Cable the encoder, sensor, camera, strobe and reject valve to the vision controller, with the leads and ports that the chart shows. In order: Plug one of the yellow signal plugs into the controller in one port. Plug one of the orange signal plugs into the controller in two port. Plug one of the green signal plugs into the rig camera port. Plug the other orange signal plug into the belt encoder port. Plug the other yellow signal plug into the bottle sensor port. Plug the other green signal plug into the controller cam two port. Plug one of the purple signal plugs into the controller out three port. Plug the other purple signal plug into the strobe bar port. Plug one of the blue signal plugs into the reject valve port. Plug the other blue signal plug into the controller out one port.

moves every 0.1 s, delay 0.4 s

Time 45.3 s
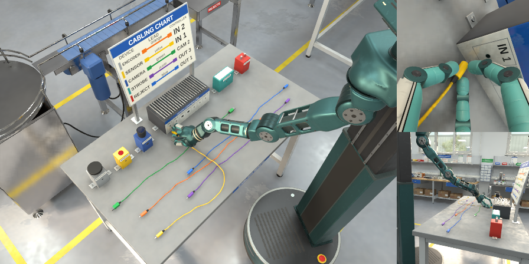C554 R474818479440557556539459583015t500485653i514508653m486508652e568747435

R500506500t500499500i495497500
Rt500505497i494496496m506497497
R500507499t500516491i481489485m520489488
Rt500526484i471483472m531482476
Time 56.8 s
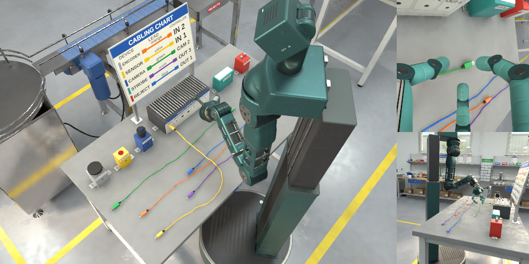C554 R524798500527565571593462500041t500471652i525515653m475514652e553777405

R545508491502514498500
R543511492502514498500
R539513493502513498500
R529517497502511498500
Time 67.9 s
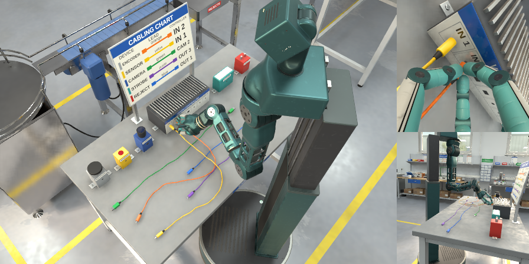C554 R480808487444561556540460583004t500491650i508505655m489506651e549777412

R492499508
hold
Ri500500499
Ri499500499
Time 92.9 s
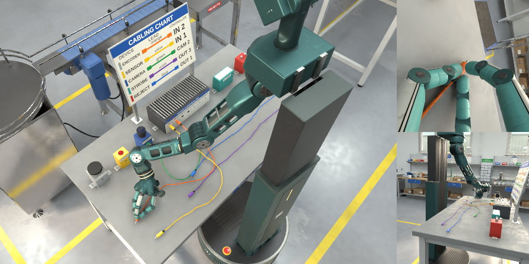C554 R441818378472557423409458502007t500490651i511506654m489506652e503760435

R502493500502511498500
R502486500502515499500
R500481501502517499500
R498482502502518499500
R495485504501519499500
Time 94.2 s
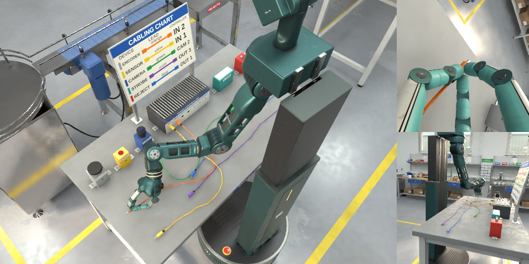C554 R436806382438563453423461551004t500492650i509505653m489506652e522771436

R489494508500518500500
R488495509500519500500
R487496509500519500500
R487498509500518500500
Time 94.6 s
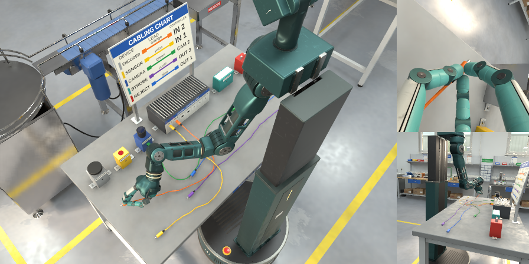C554 R431803387428564473440461570004t500492650i509505653m489506652e524771435

R487500509500518501500
R486500510500519501500
R487500510500519501500
R487501509500518501500
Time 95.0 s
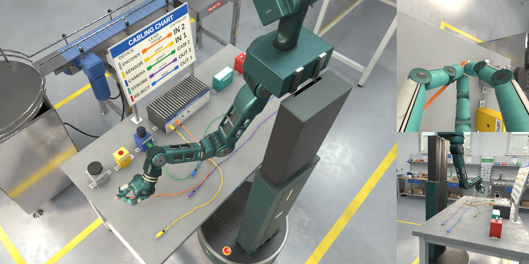C554 R425801391424564495462462584004t500492650i509505653m489506652e523771433

R487502509500518501500
R487504509501518501500
R488507508501518501500
R490510507501518501500
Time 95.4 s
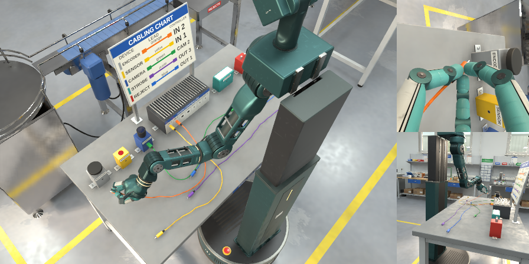C554 R419800396425564517488462591004t500492650i509505653m489506652e520769430

R492511507501517501500
R492510507500515501500
R492509506500512502500
R492506507501508501500
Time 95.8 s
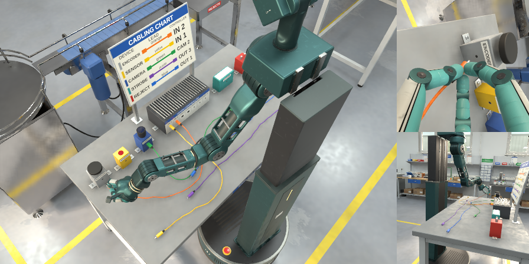C554 R414802401431562537514461591004t500492650i509505653m489506652e515765425

R492503508501505501500
R495501506
R499501502500501500500
R500500500
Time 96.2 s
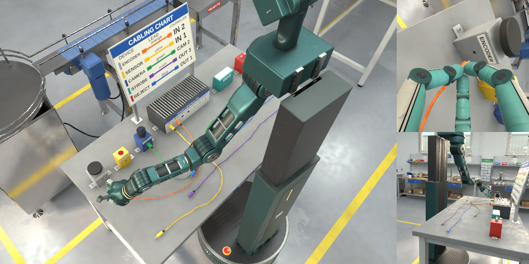C554 R410807404441561553535460585004t500492650i509505653m489506652e509760420

hold
hold
R498500502499499499500
R496500503498498498500
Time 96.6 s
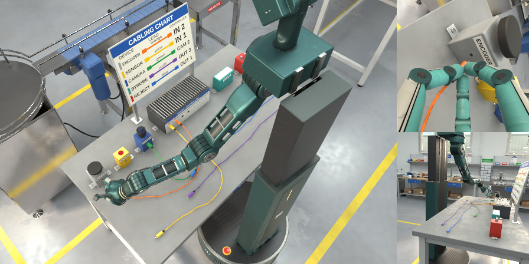C554 R408808407443560556540460583004t500492650i509505653m489506652e506758419

R495500504497498498500
R495500504498499498500
R496500504499499499500
R496500504
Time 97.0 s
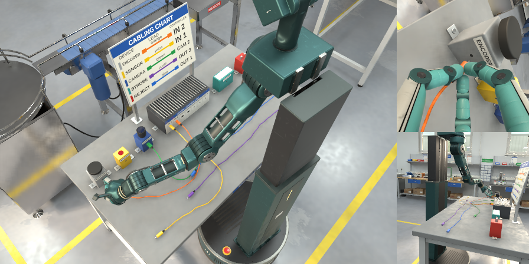C554 R408808407443561555538460583004t500492650i509505653m489506652e506758420

R496500504
R496498504
R495498505500500500500
R494499506
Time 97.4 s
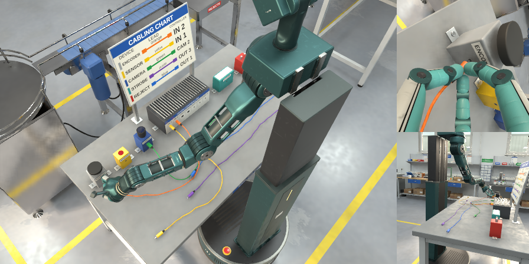C554 R406808408443563553536462585004t500492650i509505653m489506652e504757421

R493499507
R492498508
R491498509
R490498510
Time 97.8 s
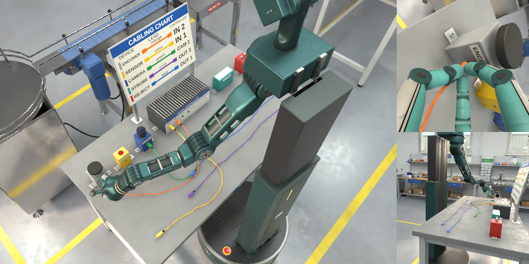C554 R405808409444564552536462585004t500492650i509505653m489506652e503757422

R491499510
hold
hold
R497499503t500516491m523487484
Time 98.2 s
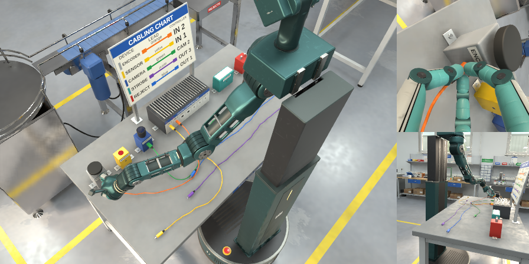C554 R404808410444564552535462585004t500492650i509505653m489506652e502756422

R501499499t500503499m504497498
R506494495t500499500i501500500m499500500
R511486491t500498500i502501500m499501500
R517477484500496500500t500496500i503502500m497502500
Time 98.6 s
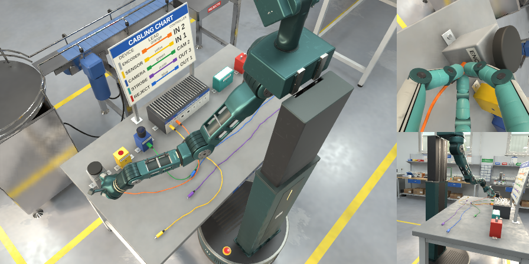C554 R404808411444565552535462585004t500492650i509505653m489506652e502756422

R522471480499491499500t500489501i509505499m492505500
R527477481499486499500t500484501i513507499m488507500
R529488483500483499500t500483502i514508500m487508501
R530497485500482499500i510506500m491505501
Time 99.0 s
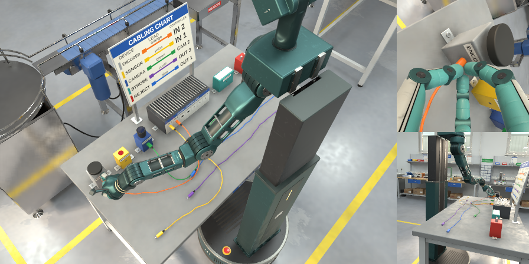C554 R406804408443564552535462585006t500491650i510506653m489506652e504758422

R531501485500482499500
R532503484500482500500
R532504484500481500500
R532504485500481499500
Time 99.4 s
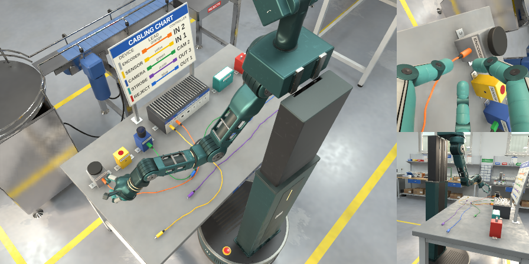C554 R418795399434565537515463592035t500474652i522513653m477513652e514765424

R532503485500482499500
R531504484500482500500
R531505484500482501500
R531505485500482501500
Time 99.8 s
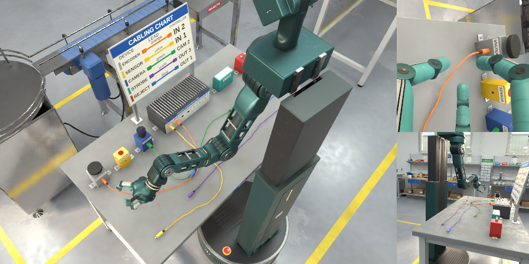C554 R432796391426565517488463592042t500471653i526515653m475515653e526771429

R531505485500481501500
R531505485500481501500
R530505485500482501500
R530505485499482502500
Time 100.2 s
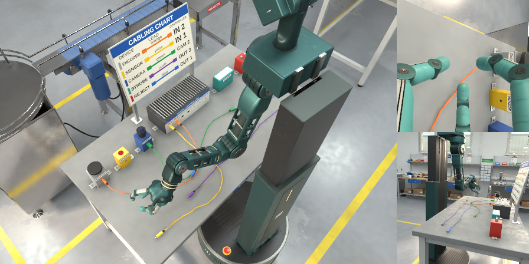C554 R446798384424565496463462585042t500471653i526515653m475515653e535775434

R530506484499482502500
R528508485499482501500
R523510487499483501500
R514515489499485501500
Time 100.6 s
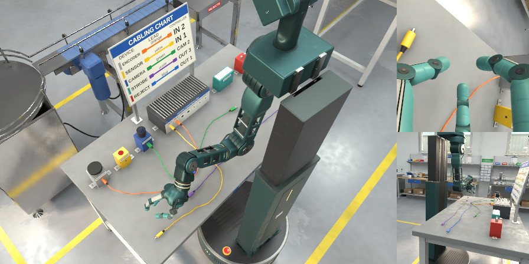C554 R458800377426564477444461573042t500471653i526515653m475515653e543776438

R505518492499488501500
R499518495499491501500
R497515497499494501500
R498508498499497501500
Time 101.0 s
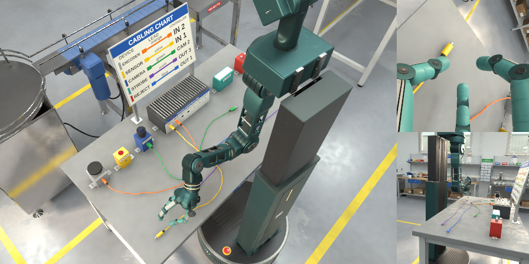C554 R471804369434561455426460554042t500471653i526515653m475515653e548777441

hold
hold
R494506495t500503500i497499500m503499500
R487513489t500506500i496497500m504497500
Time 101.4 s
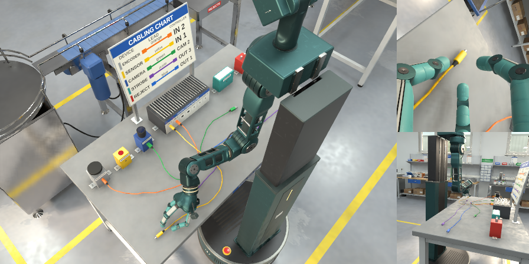C554 R471811367439559447421460546042t500471653i526515653m475515653e548777441

R486514488
R489512490500499500500t500506500i496497500m505497500
R492508493t500506500i496497500m505497500
R495504496t500505500i496497500
